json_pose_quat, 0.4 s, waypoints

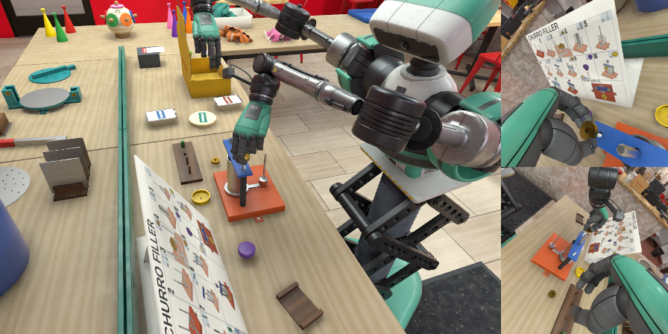R 533 -362 318, 0 0 -100, 4 100 0, 25, tips 15 27 124, 24 67 126, 6 68 125, -10 40 66, -21 39 60. L 530 -28 200, 0 0 -100, -65 -76 0, 21, tips 15 -29 124, 24 -65 125, 6 -64 125, -10 -43 56, -22 -42 51. Base. Camera 736 607 690, -26 -74 -62, -95 30 4
{"right": {"position": [0.533, -0.362, 0.318], "rotation": [0.002, -0.020, -1.000, 0.000], "gripper": 0.025, "thumb": [0.015, 0.027, 0.124], "index": [0.024, 0.067, 0.126], "middle": [0.006, 0.068, 0.125], "ring": [-0.010, 0.040, 0.066], "little": [-0.021, 0.039, 0.060]}, "left": {"position": [0.530, -0.028, 0.200], "rotation": [0.000, -0.938, 0.345, 0.000], "gripper": 0.021, "thumb": [0.015, -0.029, 0.124], "index": [0.024, -0.065, 0.125], "middle": [0.006, -0.064, 0.125], "ring": [-0.010, -0.043, 0.056], "little": [-0.022, -0.042, 0.051]}, "base": [0.000, 0.000, 0.000]}

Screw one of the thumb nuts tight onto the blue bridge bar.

{"right": {"position": [0.532, -0.361, 0.317], "rotation": [0.003, -0.020, -1.000, 0.000], "gripper": 0.026, "index": [0.024, 0.067, 0.125], "ring": [-0.010, 0.040, 0.065]}, "left": {"position": [0.530, -0.027, 0.196], "rotation": [0.000, -0.938, 0.347, 0.000], "gripper": 0.006, "thumb": [0.017, -0.045, 0.119], "index": [0.023, -0.055, 0.123], "middle": [0.005, -0.057, 0.122], "little": [-0.021, -0.042, 0.051]}}
